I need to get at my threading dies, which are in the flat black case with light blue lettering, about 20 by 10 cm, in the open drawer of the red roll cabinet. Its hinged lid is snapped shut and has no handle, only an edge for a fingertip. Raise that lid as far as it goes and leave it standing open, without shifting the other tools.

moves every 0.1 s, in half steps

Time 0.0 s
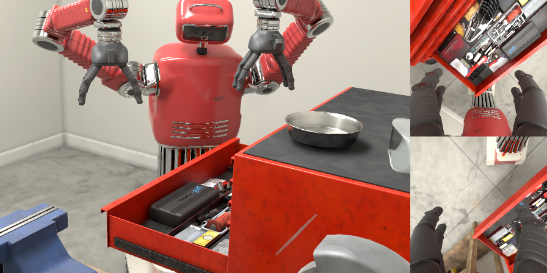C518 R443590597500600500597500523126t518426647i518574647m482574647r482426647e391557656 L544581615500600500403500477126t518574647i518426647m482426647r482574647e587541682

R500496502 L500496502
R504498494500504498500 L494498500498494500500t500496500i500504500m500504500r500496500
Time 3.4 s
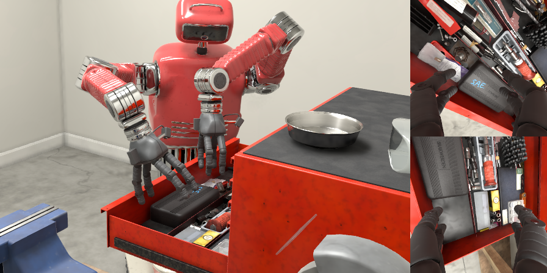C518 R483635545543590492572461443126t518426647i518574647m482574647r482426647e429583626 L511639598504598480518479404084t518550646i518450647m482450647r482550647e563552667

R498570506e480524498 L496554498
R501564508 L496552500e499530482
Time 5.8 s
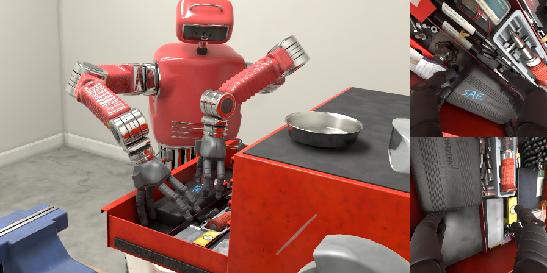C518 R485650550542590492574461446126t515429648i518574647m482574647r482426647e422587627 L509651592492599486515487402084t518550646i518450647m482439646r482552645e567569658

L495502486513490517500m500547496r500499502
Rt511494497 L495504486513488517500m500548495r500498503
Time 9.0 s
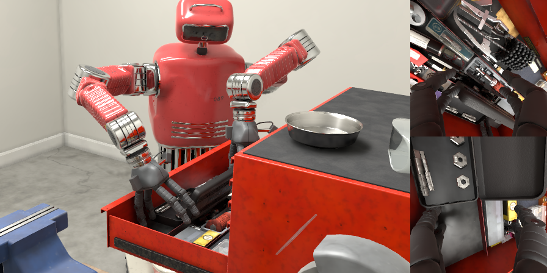C518 R485650548544590493572460444126t520425646i518574647m482574647r482426647e423589626 L532637582504598480517480404084t518550646i518450647m482457647r482550647e575564661

R498500498t501496499 L501498510t500504500i500496500m500501500r500504500
R495498492t501497499 L509498519t500507500i500492500m500495501r500507500
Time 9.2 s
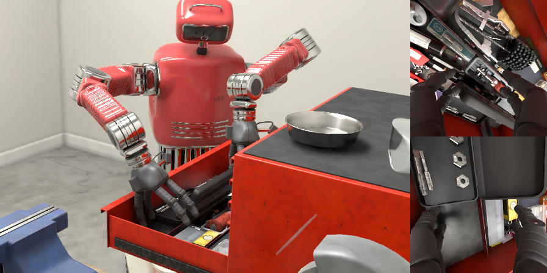C518 R484651547544590494572461443126t521422645i518574647m482574647r482426647e424589626 L532637583504598480517479404088t518552646i518449647m482458647r482552647e576563662

R491488487t500499500 L514494527t500510500i500489500m500487501r500510500
R493468487t498503501 L513482533t500511500i500488500m500480500r500511500e520470522
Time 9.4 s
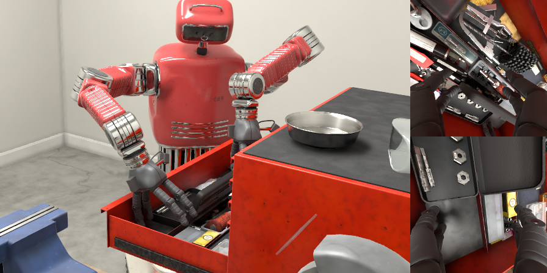C518 R483649546544590494572461442126t521422645i518574647m482574647r482426647e425590625 L534636586504598479518479404101t518558646i518442647m482450648r482558647e578561663

R497438490t498504502 L505462540t500511501i500489500m500480499r500512500
R498412494e526464502 L494440546t500509501i500489500m500482498r500512500
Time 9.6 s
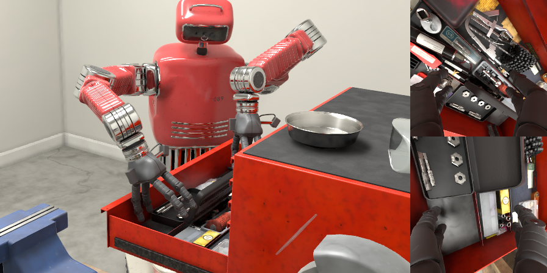C518 R483644545544590494571461442126t520423646i518574647m482574647r482426647e427588625 L534633589504598479518479404112t518564646i518436647m482440648r482563647e580557666

R496398498e526456506 L480426553t500508501i500490500m500486499r500511500
R488398503t499501500 L468424554m500491499
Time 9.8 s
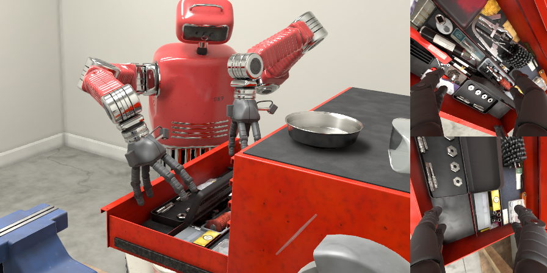C518 R483631544544590493571461442126t519425647i518574647m482574647r482426647e430583626 L532624596504598479518478404126t518571647i518428647m482428647r482573647e581552670

R469410510 L460430549t500505499
R459424515 L461440543
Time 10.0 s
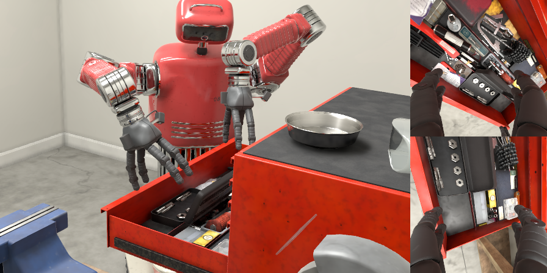C518 R479622545544590493571461442126t518426646i518574647m482574647r482426647e430579627 L527617601504598479518478404126t518573647i518426647m482426647r482574647e580547673

R461444517 L469456532
R471466514 L478472520
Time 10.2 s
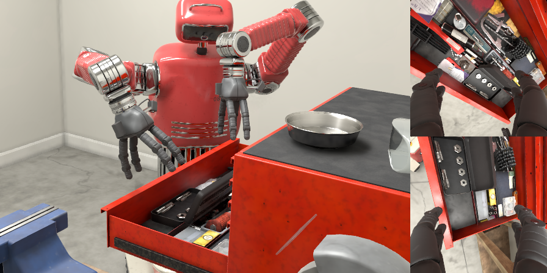C518 R475617547544590493571461442126t518426646i518574647m482574647r482426647e426577628 L524613604504598479518478404126t518574646i518426647m482426647r482574647e578544676

R485484507 L491488507
L498494502
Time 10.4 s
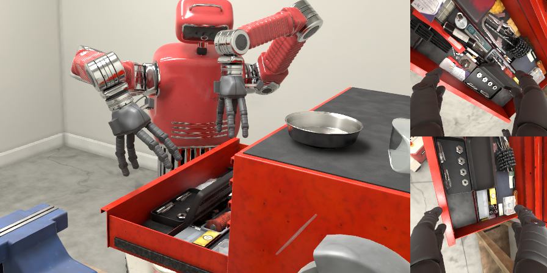C518 R473616547544590493571461442126t518426646i518574647m482574647r482426647e424576629 L524612605504598479518479404126t518574646i518426647m482426647r482574647e578544676

hold
hold
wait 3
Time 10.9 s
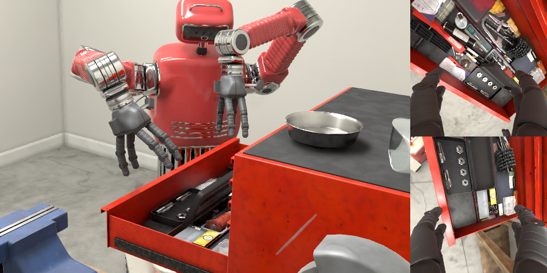C518 R474616547544590494571461442126t518426646i518574647m482574647r482426647e424576629 L524612605504598479518479404126t518574646i518426647m482426647r482574647e578544676

R502498502
hold
R500498500
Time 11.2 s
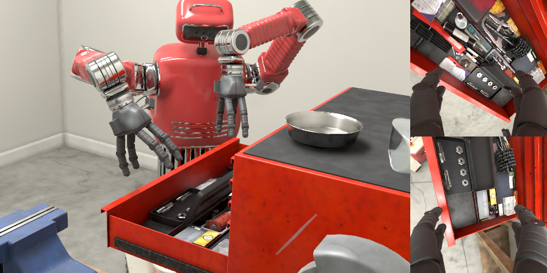C518 R474616547544590494571461442126t518426646i518574647m482574647r482426647e425576629 L524612605504598479518479404126t518574646i518426647m482426647r482574647e578544676

hold
hold
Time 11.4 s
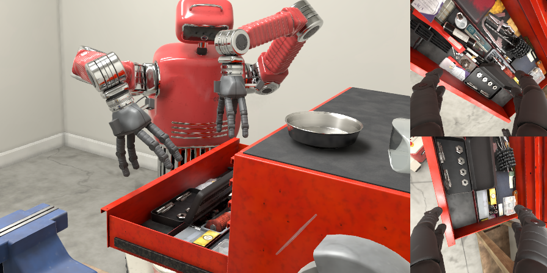C518 R474616547544590494571461442126t518426646i518574647m482574647r482426647e425576629 L524612605504598479518479404126t518574646i518426647m482426647r482574647e578544676

hold
hold
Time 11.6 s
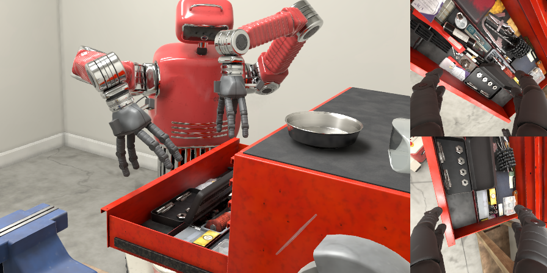C518 R474616547544590494571461442126t518426646i518574647m482574647r482426647e425576629 L524612605504598479518479404126t518574646i518426647m482426647r482574647e578544676

hold
hold
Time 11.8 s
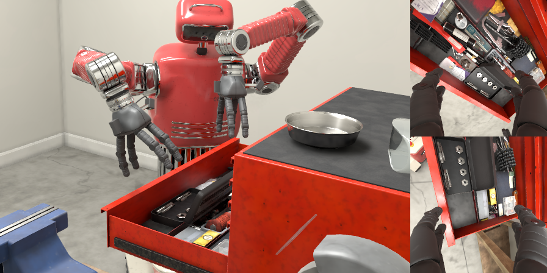C518 R474616547544590494571461442126t518426646i518574647m482574647r482426647e425576629 L524612605504598479518479404126t518574646i518426647m482426647r482574647e578544676

hold
hold
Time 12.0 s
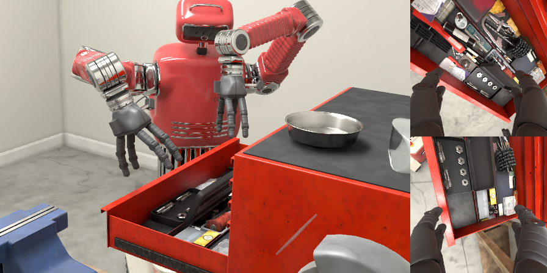C518 R474616547544590494571461442126t518426646i518574647m482574647r482426647e425576629 L524612605504598479518479404126t518574646i518426647m482426647r482574647e578544676

done
